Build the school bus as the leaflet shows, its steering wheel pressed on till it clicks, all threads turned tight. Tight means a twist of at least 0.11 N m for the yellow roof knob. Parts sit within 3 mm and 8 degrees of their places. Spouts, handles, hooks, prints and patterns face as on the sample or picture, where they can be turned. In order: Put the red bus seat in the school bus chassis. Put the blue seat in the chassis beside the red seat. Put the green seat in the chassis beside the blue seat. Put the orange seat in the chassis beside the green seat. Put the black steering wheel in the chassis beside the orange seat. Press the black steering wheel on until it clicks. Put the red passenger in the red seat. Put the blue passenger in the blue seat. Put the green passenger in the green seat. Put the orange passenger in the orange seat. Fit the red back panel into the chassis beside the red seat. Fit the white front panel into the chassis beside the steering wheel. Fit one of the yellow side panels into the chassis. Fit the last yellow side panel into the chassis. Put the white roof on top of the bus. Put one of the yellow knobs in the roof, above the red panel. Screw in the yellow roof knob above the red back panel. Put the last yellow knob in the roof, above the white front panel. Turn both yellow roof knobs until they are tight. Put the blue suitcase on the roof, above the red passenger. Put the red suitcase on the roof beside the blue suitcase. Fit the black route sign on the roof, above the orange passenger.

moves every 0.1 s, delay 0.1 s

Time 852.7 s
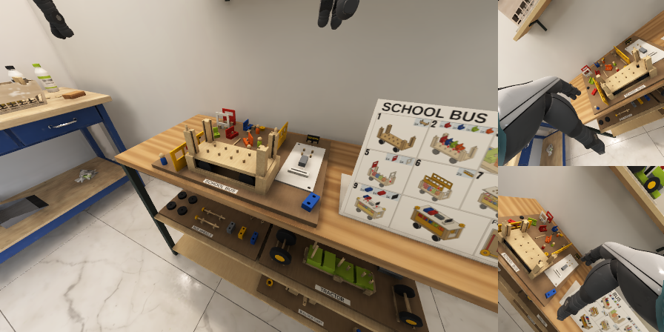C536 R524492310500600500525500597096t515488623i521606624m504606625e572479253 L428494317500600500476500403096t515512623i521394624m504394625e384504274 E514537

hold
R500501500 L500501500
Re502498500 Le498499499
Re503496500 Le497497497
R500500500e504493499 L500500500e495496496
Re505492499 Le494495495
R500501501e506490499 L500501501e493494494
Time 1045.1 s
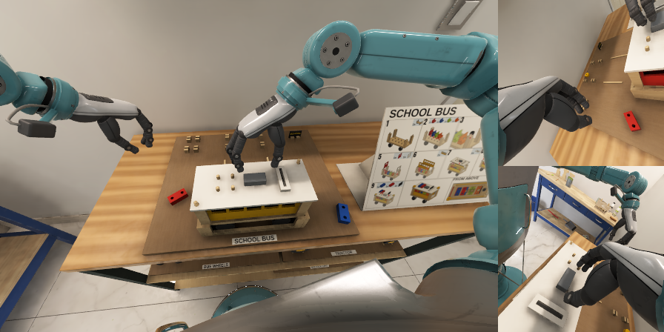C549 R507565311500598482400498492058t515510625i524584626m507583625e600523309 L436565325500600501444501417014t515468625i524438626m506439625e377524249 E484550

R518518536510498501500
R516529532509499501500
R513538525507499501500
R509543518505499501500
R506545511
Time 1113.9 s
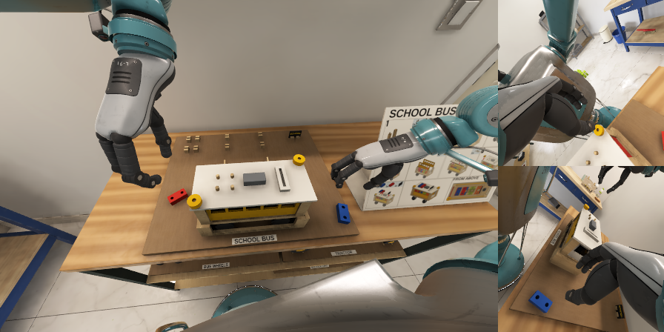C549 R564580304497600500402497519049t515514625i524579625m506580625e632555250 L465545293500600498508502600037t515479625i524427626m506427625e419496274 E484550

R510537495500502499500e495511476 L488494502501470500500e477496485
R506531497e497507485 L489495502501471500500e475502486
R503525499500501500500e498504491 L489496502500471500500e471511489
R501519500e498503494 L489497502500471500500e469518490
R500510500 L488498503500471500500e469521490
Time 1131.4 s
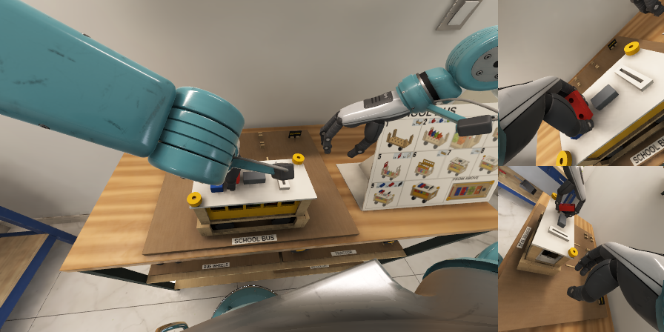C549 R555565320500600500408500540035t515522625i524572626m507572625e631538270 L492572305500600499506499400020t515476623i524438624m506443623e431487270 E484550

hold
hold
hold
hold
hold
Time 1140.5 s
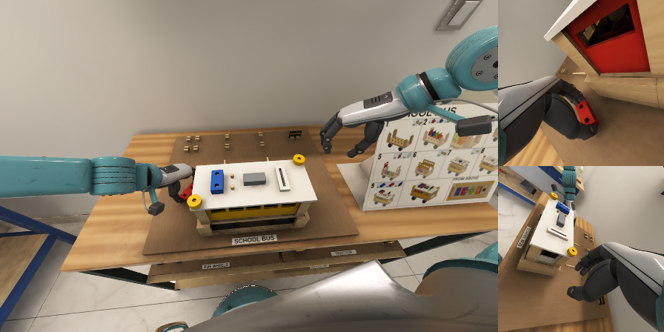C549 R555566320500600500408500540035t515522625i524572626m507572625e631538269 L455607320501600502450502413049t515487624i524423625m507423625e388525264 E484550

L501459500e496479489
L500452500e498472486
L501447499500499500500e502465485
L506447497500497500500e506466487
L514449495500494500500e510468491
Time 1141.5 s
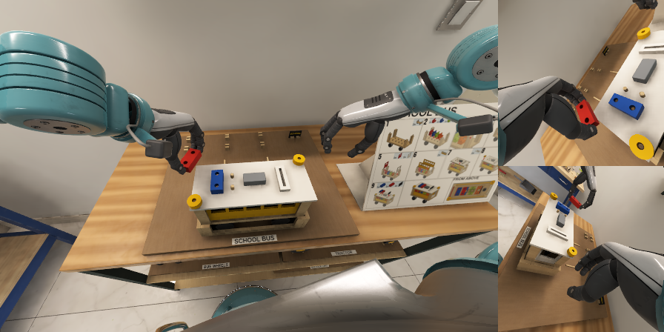C549 R555565320500600500408500540035t515522625i524572626m507572625e631538269 L471564313501600501474501403049t515487624i524423625m507423625e398494258 E484550

L541498485500481499500
L537503486499483499500
L531508488500485499500e545490512
L522511492500490499500
L512512496500494500500
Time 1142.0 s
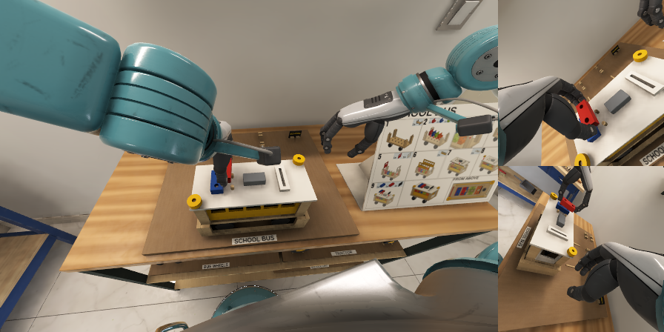C549 R555565320500600500408500540035t515522625i524572626m507572625e631538269 L490565306501600502505501400049t515487624i524423625m507423625e423485266 E484550

L505508499
L501503500
L500501500500500499500
hold
L500500500
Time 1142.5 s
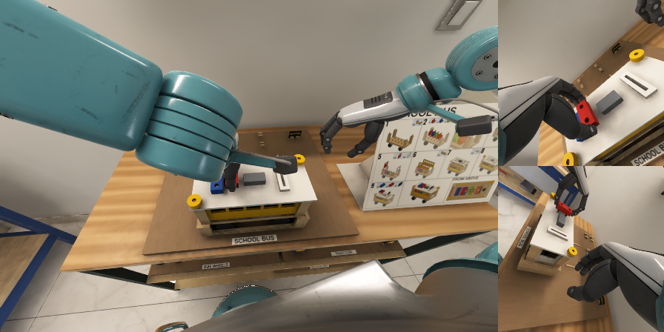C549 R555566320500600500408500540035t515522625i524572626m507572625e631538270 L492568305502600501509501400049t515487624i524423625m507423625e429485269 E484550

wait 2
L499502500501500500500
L499505500
L499506500501500500500
L500505500
L500505500
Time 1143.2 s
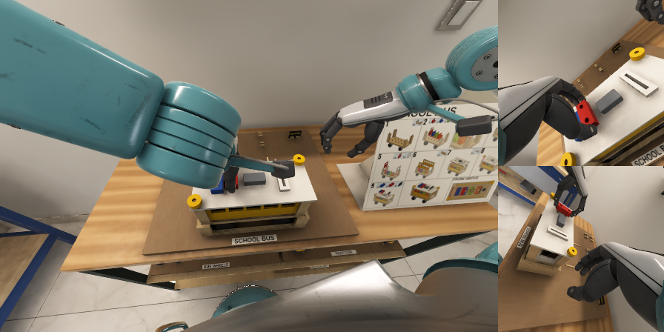C549 R555566320500600500408500540035t515522625i524572626m507572625e631538269 L492569305502600503509502400049t515487624i524423625m507423625e429486269 E484550

L500504500
L500503500
hold
hold
hold
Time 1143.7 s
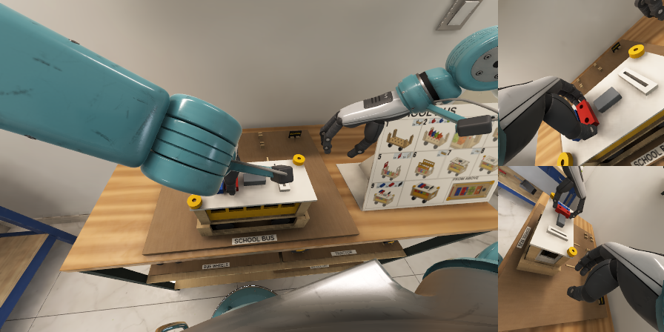C549 R555566320500600500408500540035t515522625i524572626m507572625e631538269 L492571305502600503509503400049t515487624i524423625m507423625e430487270 E484550

hold
L500502500500500499500
L500504500
L500505501
L500504501
L500503500
L500503500
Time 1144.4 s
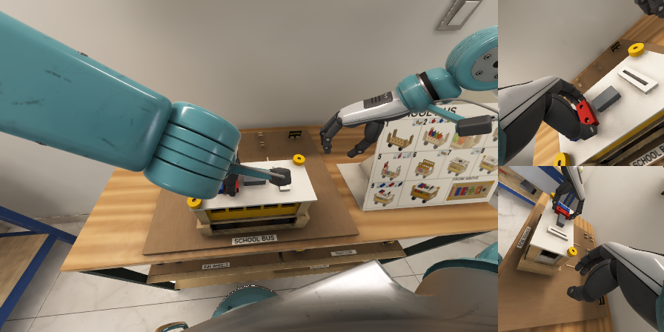C549 R555566320500600500408500540035t515522625i524572626m507572625e631538269 L492573305503600503509503400049t515487624i524423625m507423625e430488271 E484550

L500503500
hold
L500501500
L500500500
L500500500t502483498
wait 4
R499496505501502500500t500504500i500498500m499499500 L500500500t501491499i500504499m499504499
R499492512502505500500t501509498i500496499m499496499 L500499500t499500500i500501500m500501500
R498493522503510499500t500504499i500498499m500498499 Lt500501500i500499500m500499500
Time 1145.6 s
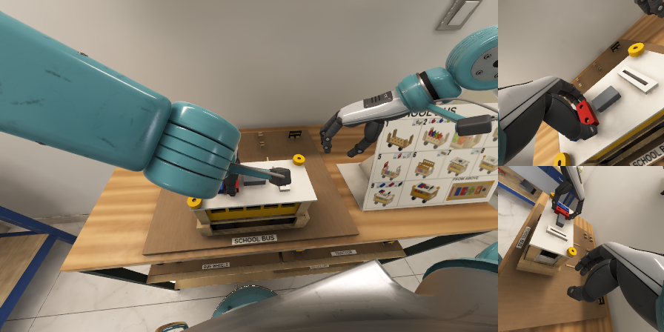C549 R554565320500600501409500541034t515522625i524572626m507571625e631538270 L492573305503600503509502400049t515487624i524423625m507423625e430488271 E484550

R497497532504514498500t500499500i500498500m500499500 Lt500501500i500498500m500498500
R497501541506518498500 Lt500501500i500497500m500497500
R496503546507521497500 Lt500502500i500497500m500497500
R496506549507523496500 L500499500t500505500i500494500m500494500
R495508550507523496500e481475528 L500497500t500503500
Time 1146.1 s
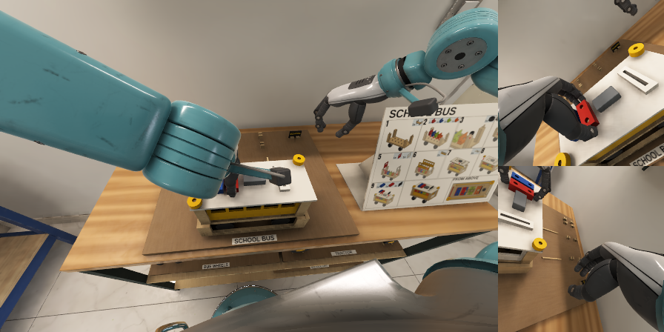C549 R553564339505600508423498564029t515525624i524569625m506569625e627529278 L492572305503600503509503400055t515490624i524420625m507420625e430488271 E484550

R495511550506522496500e476473530 L499491500i500496500m500496500e497494494
R495513550506522495500 L496485501500501500500e492492491
R496517548506522494500e467485536 L483484502500503500500e477493487
R495521547505522494500e465496536 L468486505499505501500e461498484
R495526545504520495500e462501536 L455489507499507501500e450504479
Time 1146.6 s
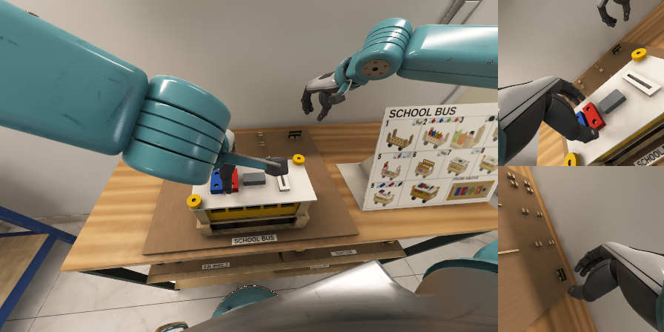C549 R552570365519597513455496589029t515525624i524568625m506569625e614517295 L489567306503600503507503400063t515493624i524414625m507414625e425485267 E484550

R495530542504518495500e460503533 L448493508499508501500e445508474
R497534536503516495500 L447496507499509501500
R498537528502513496500 L450499507499508501500
R499536519502509497500 L456501506499507502500
R500532512502505498500 L464503505499506502500
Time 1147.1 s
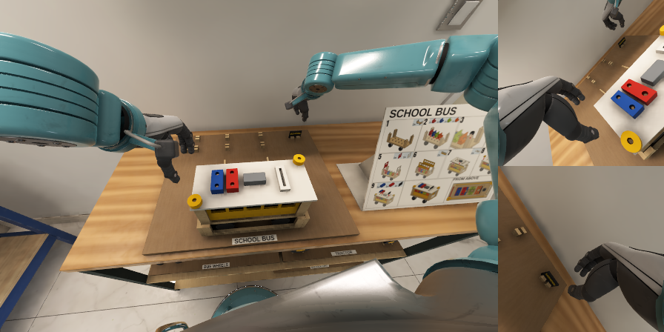C549 R550586385531595510484495599029t515525624i524568625m506569625e595520312 L463563310501600501492501400063t515493624i524414625m507414625e398490254 E484550

R500526506501502499500 L473504504500504501500e482510485
R500520502500501499500 L482505503500503501500
R500511500 L491503502
hold
L500500500
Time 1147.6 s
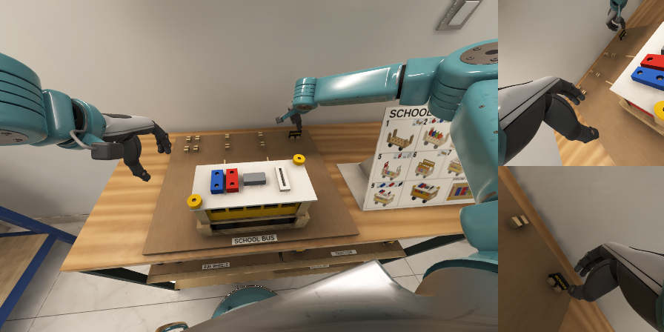C549 R550598388534594510489494599029t515525624i524568625m506569625e589526315 L450565312499600500485500401063t515493624i524414625m507414625e388496247 E484550

hold
hold
R501508500t500504500i500495500m500495500
R501515500
R501518500500500501500t500504500i500495500m500495500e501513501
R501515501t500504500i500495500m500495500e501513501
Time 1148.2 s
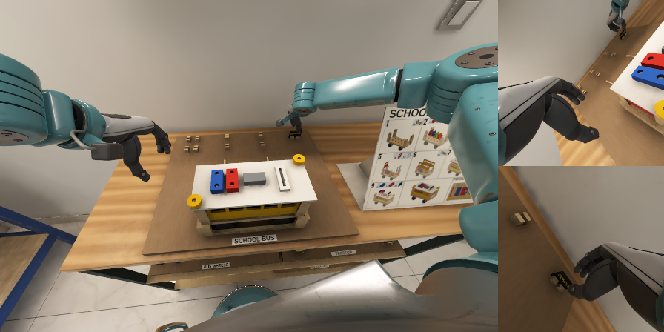C549 R550601388534594510489494599023t515527624i524565626m506566625e589528316 L450565312499600500485500401063t515493624i524414625m507414625e388496247 E484550

R501512501t500504500i500495500m500495500
R500508500t500504500i500494500m500495500
R500505499t500504500i500494500m500495500
Rt500504500i500494500m500495500
R500500500t500504500i500494500m500495500
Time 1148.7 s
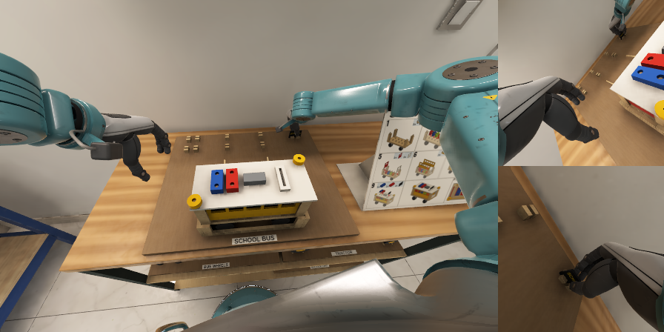C549 R551606388533594510489494599010t516533624i524557626m506559625e589532316 L450565312499600500485500401063t515493624i524414625m507414625e388496247 E484550

Rt500504500i500495500m500495500
Rt500504500i500497499m500495500
Rt500503499i499497498m500499499
Rt500504498i499497498
Ri499497499
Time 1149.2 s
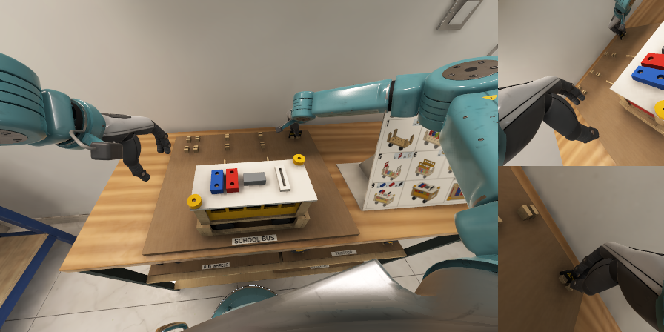C549 R551606388533594510489494599002t515536625i524553626m506553626e589532316 L450565312499600500485500401063t515493624i524414625m507414625e388496247 E484550

hold
Rt500503499
hold
R500499500
R500496500
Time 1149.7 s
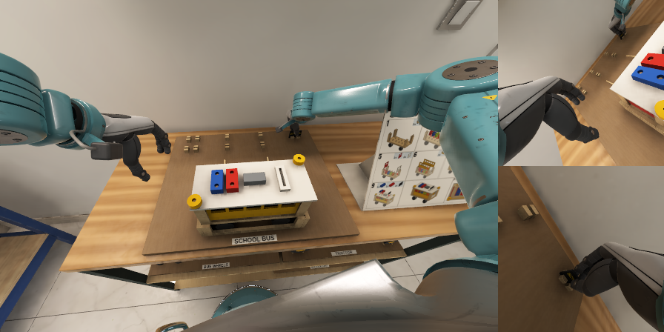C549 R551606388533594510489494599002t515536624i524553626m506554625e589532316 L450565312499600500485500401063t515493624i524414625m507414625e388496247 E484550

R500492500
R500488500
R500482499
R500473498500501500500
R498464494500503500500e504482496
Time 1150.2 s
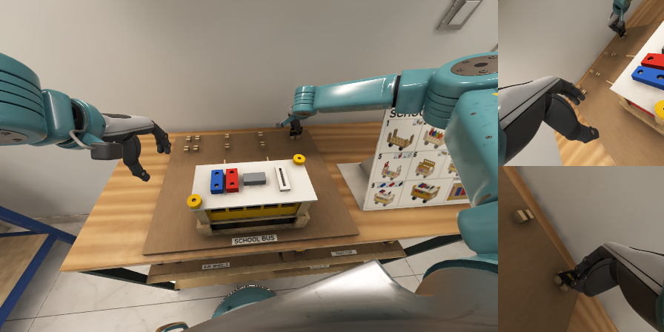C549 R551601388533594510489494599002t515536624i524552626m506554625e590530315 L450565312499600500485500401063t515493624i524414625m507414625e388496247 E484550

R495457488500507500500e501477496
R492455480500512500500e497475497
R490457473500516500500
R488462467499519499500
R485466462499522499500
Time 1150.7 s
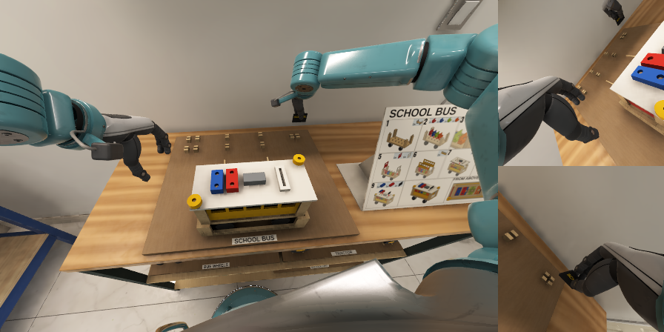C549 R548580380534594505505493600002t515536624i524552626m506554625e590519313 L450565312499600500485500401063t515493624i524414625m507414625e388496247 E484550

R484472458500524500500
R484476455500526500500e477481502
R483480454499527500500e470474500
R482484453499528499500e466468496
R482487452499528499500e464466492
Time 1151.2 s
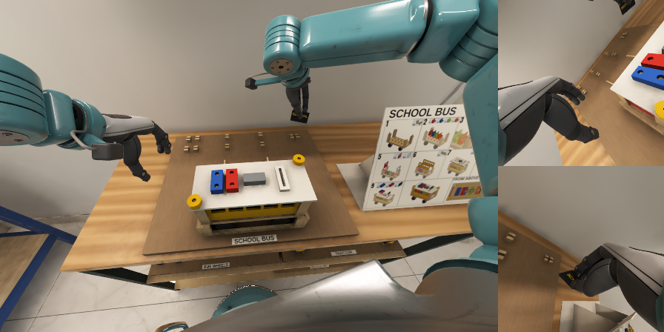C549 R539565357532594490547493588002t515536624i524552626m506554625e579508314 L450565312499600500485500401063t515493624i524414625m507414625e388496248 E484550

R483489451499529500500e464466488
R483492450499529500500t502503499e465468485
R483495450500530500500e465471483
R483498451500529500500e471480487
R483501452499528500500e479490493
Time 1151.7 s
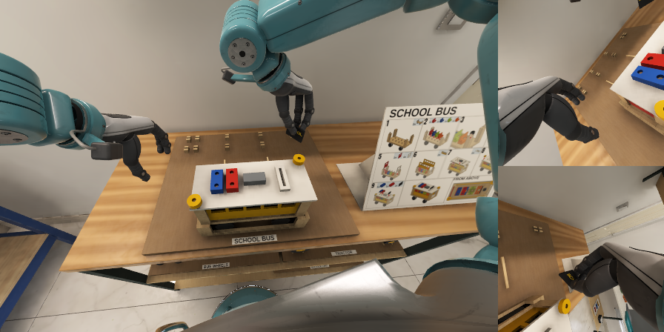C549 R530560331523594476584493553002t516536624i524552626m506554625e562491308 L450565312499600500485500401063t515493624i524414625m507414625e388496247 E484550

R485504457499525500500e482493494
R487507464499522500500e485494494 L500500500
R490509472499517500500
R493510481499511500500
R497509490500506500500
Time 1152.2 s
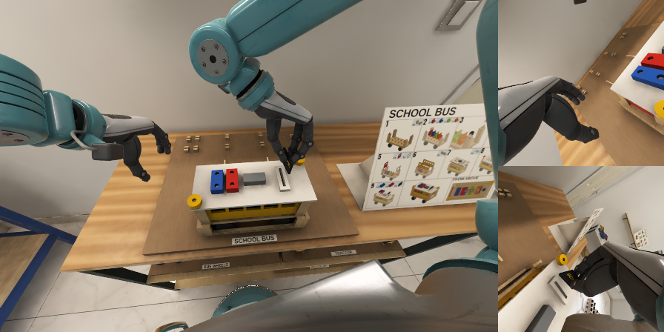C549 R522562310512594468599493515002t516536624i524552626m506554625e553487304 L450565312499600500485500401063t515493624i524414625m507414625e388496248 E484550

R499505496
hold
hold
hold
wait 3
R499501500500503499500
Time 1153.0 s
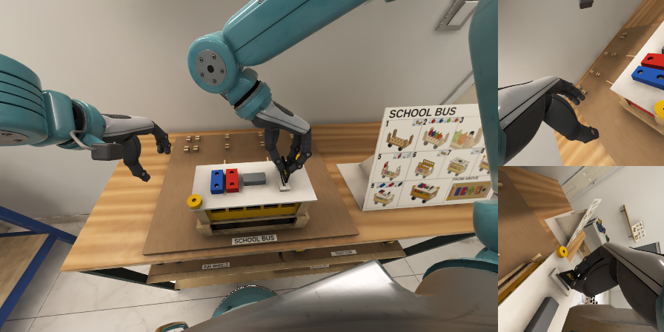C549 R521564307510594467599493510002t516536624i524552626m506554625e552487305 L450565312499600500485500401063t515493624i524414625m507414625e388496247 E484550

R499503500500505498500
R499503500500506497500
R499503499500506497500
R500502499500504498500
hold
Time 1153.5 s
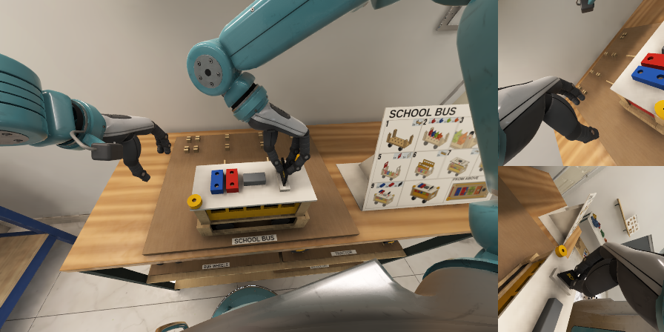C549 R521566307511594467599489501002t516536624i524552626m506554625e550489305 L450565312499600500485500401063t515493624i524414625m507414625e388496247 E484550

hold
hold
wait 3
R500501501497500499500
R500501502493499499500
R500503502
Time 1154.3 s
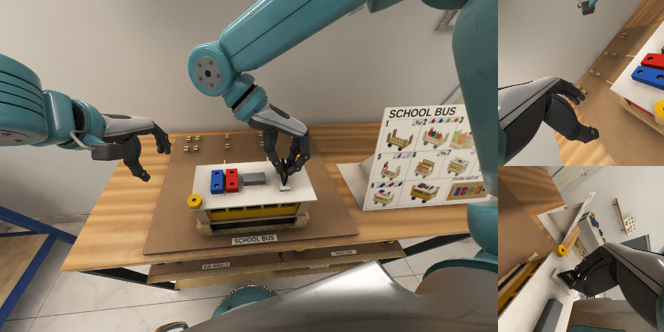C549 R521566307512592464599488501002t516536624i524552626m506554625e549489306 L450565312499600500485500401063t515493624i524414625m507414625e388496248 E484550

R500504501
hold
R500502501
R500502501502500500500
R500503500504500501500
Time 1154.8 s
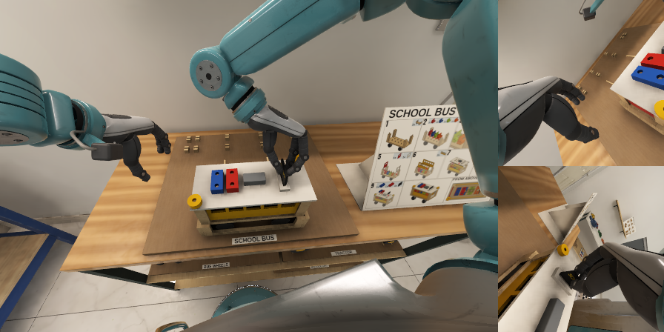C549 R521567308512591461599488502002t516536624i524552626m506554625e549491307 L450565312499600500485500401063t515493624i524414625m507414625e388496248 E484550

R500504498504500501500
R500505497504500500500
R500505498503500500500
R500504499
hold
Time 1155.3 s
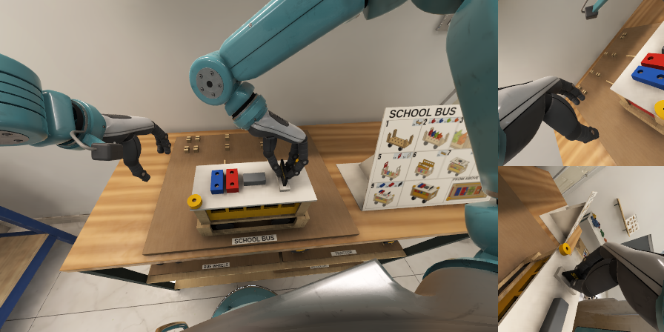C549 R521569307511594467599488501002t516536624i524552626m506554625e549490306 L450565312499600500485500401063t515493624i524414625m507414625e388496247 E484550

hold
Rt499503499
hold
hold
hold
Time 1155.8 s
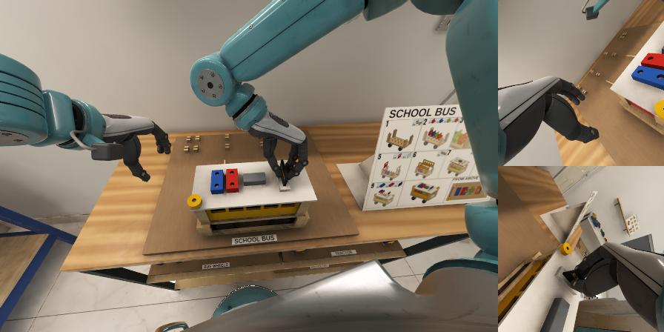C549 R521570307511594467599488501002t516536624i524552626m506554625e549490307 L450565312499600500485500401063t515493624i524414625m507414625e388496247 E484550

R500499501
hold
hold
R500501500
R500503500
R500503500
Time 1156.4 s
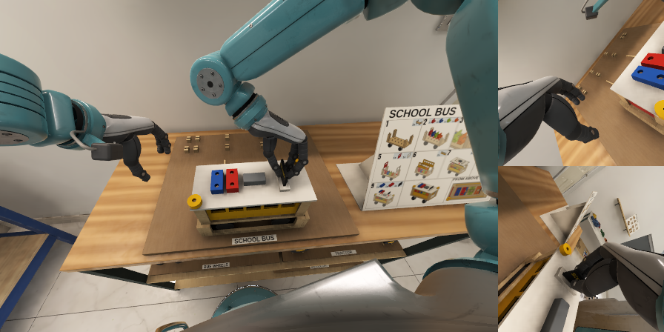C549 R521569307511594467599489501002t516536624i524552626m506554625e549490307 L450565312499600500485500401063t515493624i524414625m507414625e388496247 E484550

R500503500
hold
hold
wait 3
R499501500t500502500i500499500
Rt501500500i500500499m500499500
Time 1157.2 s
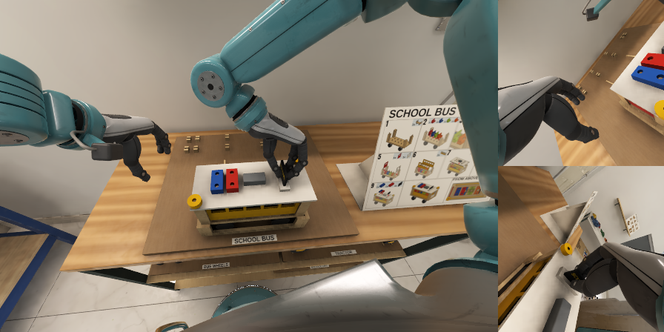C549 R521570307511594467599488501002t515536624i524552625m506554625e548491307 L450565312499600500485500401063t515493624i524414625m507414625e388496248 E484550

R500500500t500499500i500501500m500501500
Rt500498500i500502500m500502500
R500498500t500498500i500503500m500503500
R500496500t500497500i500503500m500504500
R500494500i500507500m500505500
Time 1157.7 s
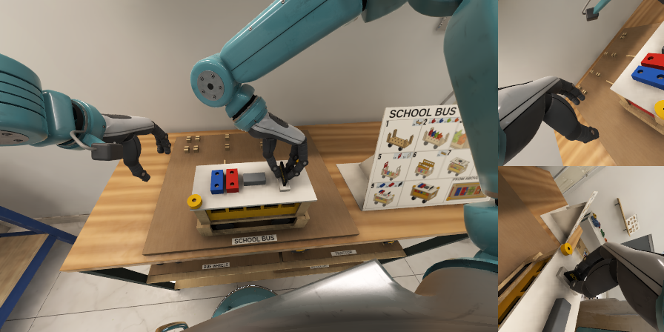C549 R521570307511594467599488501006t516533624i524554625m506556625e548491307 L450565312499600500485500401063t515493624i524414625m507414625e388496247 E484550

R500494500t500499500i500507500m500504500
R500496500t500501500
R500497500
hold
hold
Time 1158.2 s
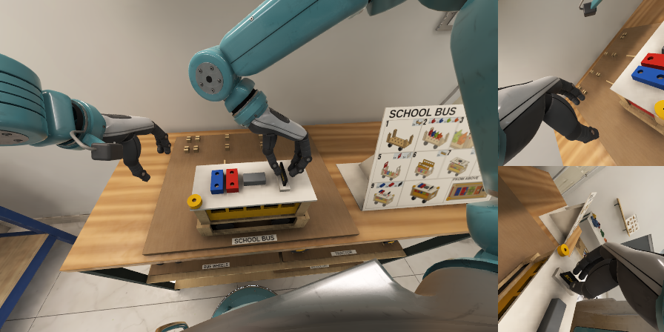C549 R521567307511594467599488501014t516532624i524561625m506561625e549490306 L450565312499600500485500401063t515493624i524414625m507414625e388496247 E484550

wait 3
Rt500494500i500506500m500506500
R500499500t500488500i500511500m500512500
Rt500484500i500516500m500516500
Rt500482500i500517500m500518500
Rt500482500i500517500m500517500
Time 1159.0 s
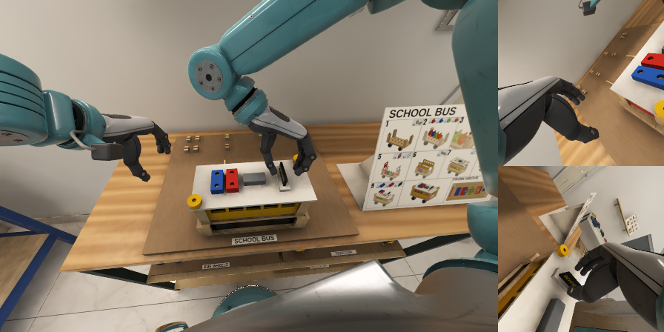C549 R521567307511594467599488501040t516520624i524575625m506575625e549489306 L450565312499600500485500401063t515493624i524414625m507414625e388496247 E484550

Ri500512500m500512500
R500499500
R500498500
R500492500
R501485501500497500500
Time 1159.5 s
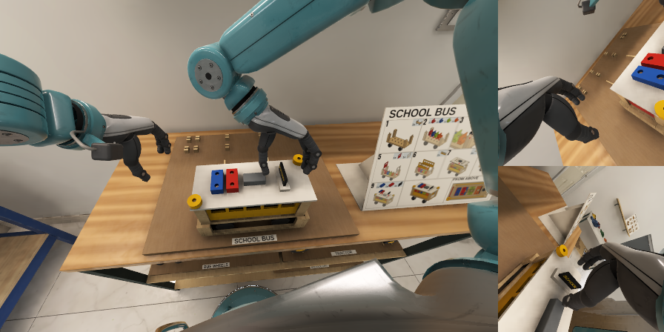C549 R521566307511594467599488501069t515505624i524589625m506589625e549489306 L450565312499600500485500401063t515493624i524414625m507414625e388496247 E484550

R506480506502488501500
R512480510504479502500
R516484512504474502500
R517489513504471503500
R517493514504471504500e529491490
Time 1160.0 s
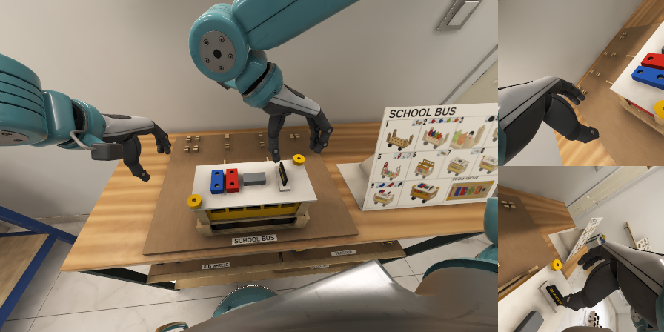C549 R526557312518596476594490532070t515504624i524589625m506589625e556484302 L450565312499600500485500401063t515493624i524414625m507414625e388496248 E484550

R517494514504471504500
R518495514504471504500
R518496514503471505500
R518497515502471505500
R518498515502471505500
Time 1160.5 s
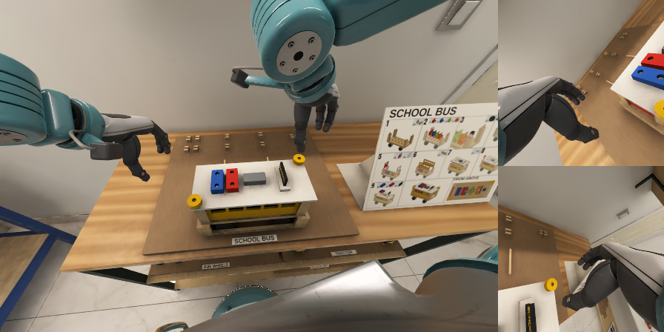C549 R536554320517598492565494576070t515504624i524589625m506589625e576482297 L450565312499600500485500401063t515493624i524414625m507414625e388496247 E484550

R518498514501471505500e559530495
R518499514501471506500e562544495
R519500515500471506500e561552490
R519500516500471505500
R519501516499471505500e547553478
